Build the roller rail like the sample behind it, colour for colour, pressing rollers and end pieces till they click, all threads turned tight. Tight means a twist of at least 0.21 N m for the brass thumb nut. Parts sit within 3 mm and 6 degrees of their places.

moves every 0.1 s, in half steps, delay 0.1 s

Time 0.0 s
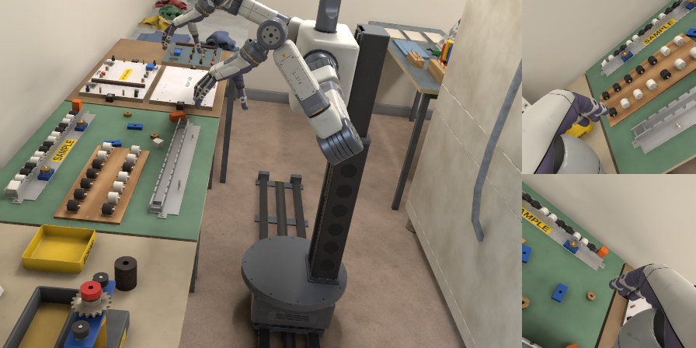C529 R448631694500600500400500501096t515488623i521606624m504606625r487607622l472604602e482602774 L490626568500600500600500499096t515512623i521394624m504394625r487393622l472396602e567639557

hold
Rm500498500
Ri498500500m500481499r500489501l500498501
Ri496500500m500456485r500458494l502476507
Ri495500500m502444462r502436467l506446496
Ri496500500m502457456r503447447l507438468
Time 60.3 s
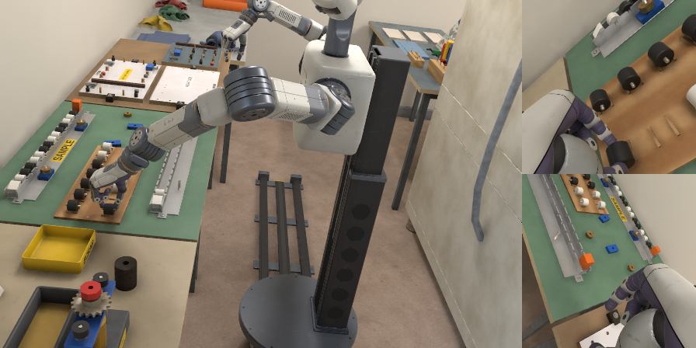C529 R491648739500600500423500437025t515519624i515575625m506543574r490540566l479539559e583629767 L422696545500600500600500499010t515473624i516440626m507457571r490460563l479461557e505598513

L500484502i502515495m500500497r500500497
L505466505m500500497r500500497l500500498
L521458525t502485496m500500497r500500497l500500498
L543466553
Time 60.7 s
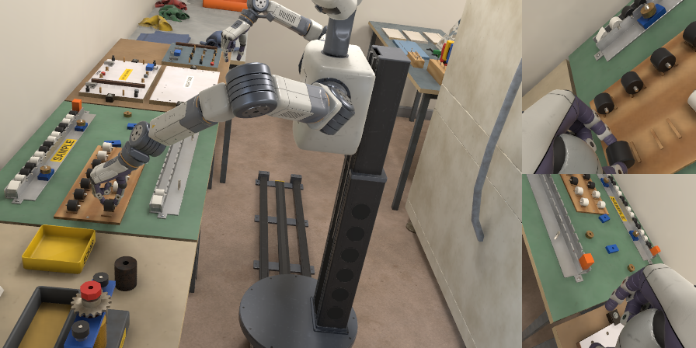C529 R491648739500600500423500437025t515519624i515575625m506543574r490540566l479539559e583629767 L424691547500600500600500499010t515473624i516439626m507456568r490460560l479461554e507595513

L560480571m500500497r500499497l500499498
L567492578
L569500580m500500497l500499498
L567502580
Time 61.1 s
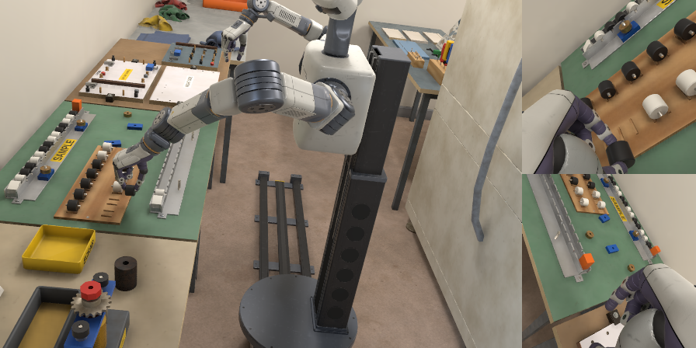C529 R491648739500600500423500437025t515519624i515575625m506543574r490540566l479539559e583629767 L437688562499600500600501499010t515473624i516439626m507456565r490459557l479460552e509593512

L567502580m500499498r499499499l500499499
L567500578
L552506562
L533516540r500498499
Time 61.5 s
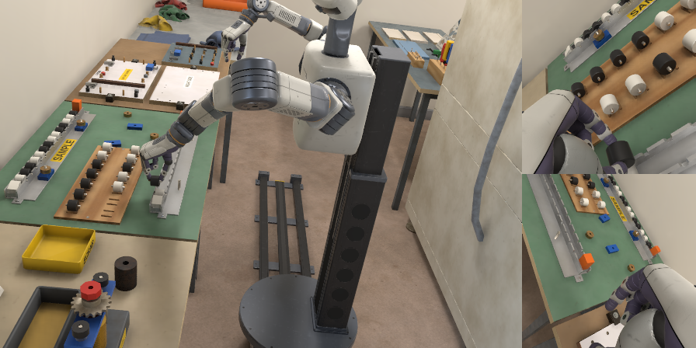C529 R491648739500600500423500437025t515519624i515575625m506543574r490540566l479539559e583629767 L450688577499600500600501499010t515473624i516439626m507455563r490458556l478459551e506593515

L514518518
L505510505
L500502500502502500500
hold
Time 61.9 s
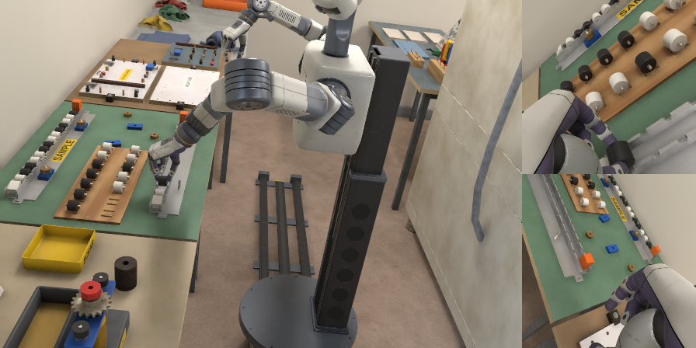C529 R491648739500600500423500437025t515519624i515575625m506543574r490540566l479539559e583629767 L452691579500600500600500499010t515473624i516439626m507455563r490457556l478459551e504594516

hold
L498506498
L496514499
L498520498
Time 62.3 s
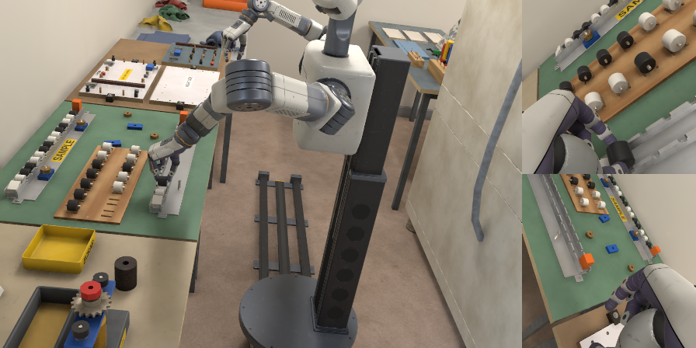C529 R491648739500600500423500437025t515519624i515575625m506543574r490540566l479539559e583629767 L451692579500600500600500499010t515473624i516439626m507455563r490457556l478459551e503595516

L500522500
L500520500
L500516500
hold
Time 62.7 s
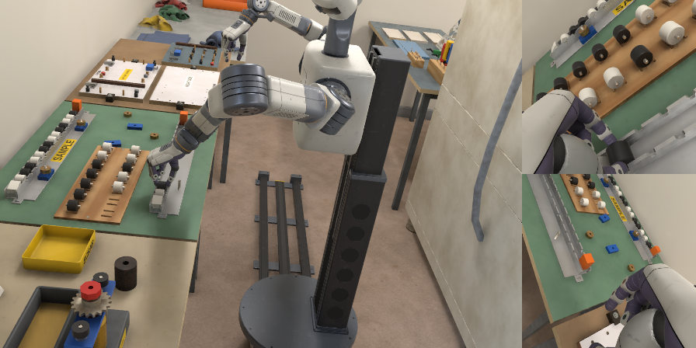C529 R491648739500600500423500437025t515519624i515575625m506543574r490540566l479539559e583629767 L451696579500600500600500498010t515473624i516439626m507455563r490457556l478459551e502598516

hold
hold
Lt502489497i502512496
L500496500t500496499i500504499
L498484500t500501500i500499500
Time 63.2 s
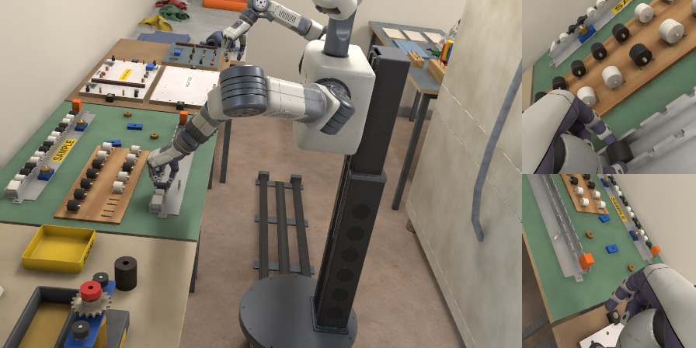C529 R491648739500600500423500437025t515519624i515575625m506543574r490540566l479539559e583629767 L451696579500600500600500498011t515473624i516439626m507455563r490457556l478459551e502598516

L494474501t500503500i500497500
L486476500t500505500i500495500
L480486499t500508500i500489499m500500502r500502504l500501502
L476496499500498500500t500504500i499492499m500501507r500501503l501502505
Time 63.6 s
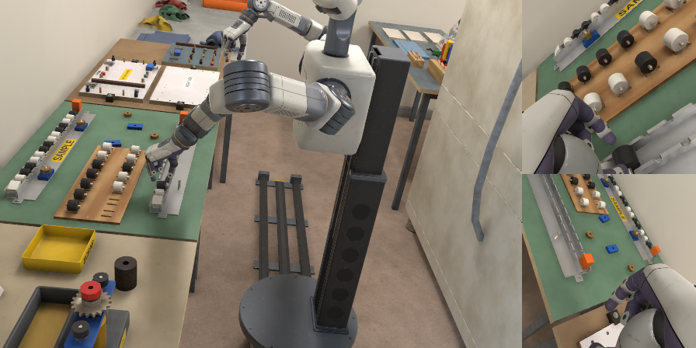C529 R491648739500600500423500437025t515519624i515575625m506543574r490540566l479539559e583629767 L449692579500600500600500498019t515478624i516433626m507455563r490457556l478459552e503595517

L478502499t500499500m499500507r500502507l500501504
L488508500t500497500m499500506r500500504
L498514500m500500505r500500504l500500502
L502520500m500500502r500500502
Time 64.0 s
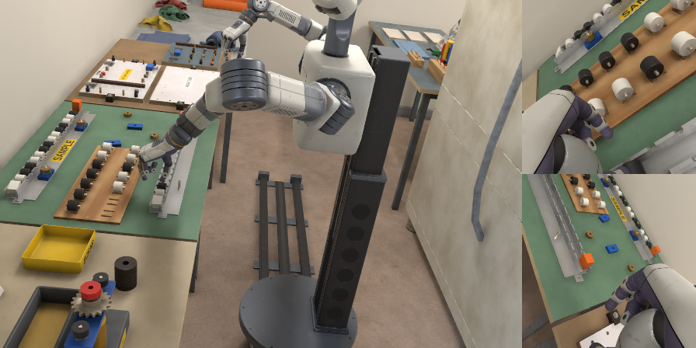C529 R491648739500600500423500437025t515519624i515575625m506543574r490540566l479539559e583629767 L446693579500600500600500499021t515478624i515428625m506456571r490459563l478460556e501596518

L500524500m500500502r500500502
L500534498m500500502r500500502l500500502
L499542496r500500502
Lr500501501
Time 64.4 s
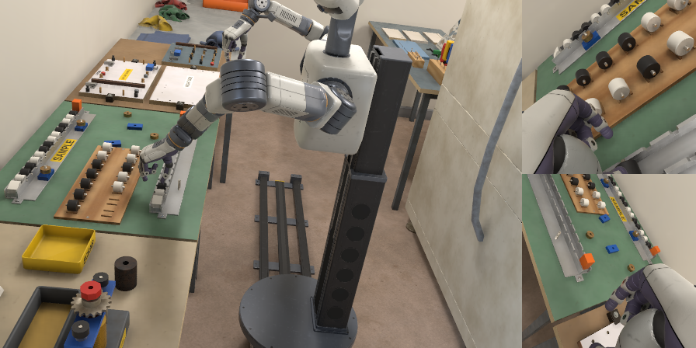C529 R492648739500600500423500437025t515519624i515575625m506543574r490540566l479539559e583628767 L446693580499600501600501499021t513478623i515428625m506456574r490459565l478460558e500596519

L499542492t503500502r500501501l501500501
hold
Lt504500502
Lt505499502l500501501
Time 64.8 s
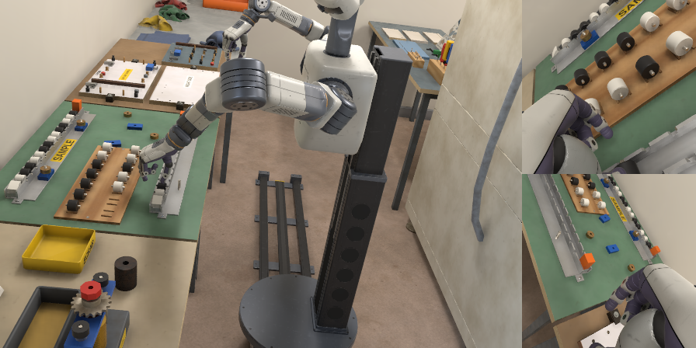C529 R492648739500600500423500437025t515519624i515575625m506543574r490540566l479539559e583629767 L446693580501600501600499499021t512478624i515428625m506456574r490460566l479460559e500596519

Le496544484
Lt506499502e499554476
L501542490t507499502
hold
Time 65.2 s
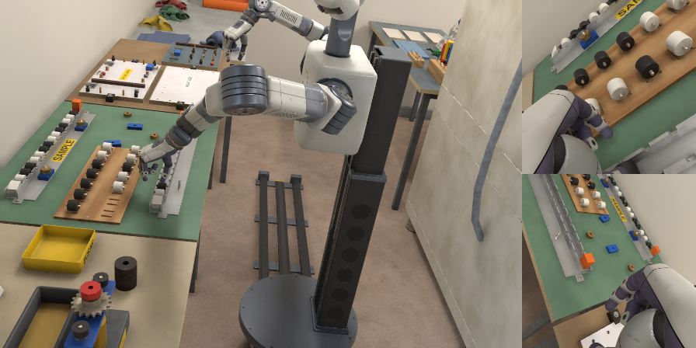C529 R492648739500600500423500437025t515519624i515575625m506543574r490540566l479539559e583629767 L446693580501600501600499499020t513478624i515428625m506456574r490460566l478461560e501599517

Lt507499501e495534493
hold
Lt507500501
Lt508500501
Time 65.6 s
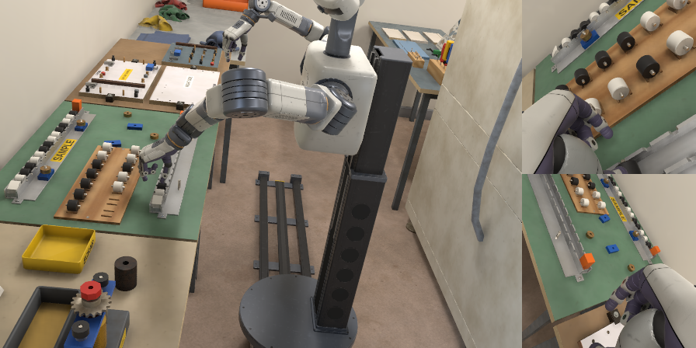C529 R492648739500600500423500437025t515519624i515575625m506543574r490540566l479539559e583629767 L446693580501600501600499499020t514478624i515428625m506456574r490460566l478461560e501600516

L501538492t508508501i500493500
L501520494t508510501
L501496494t508511501
L502462498t507512501
L502432500t502509500
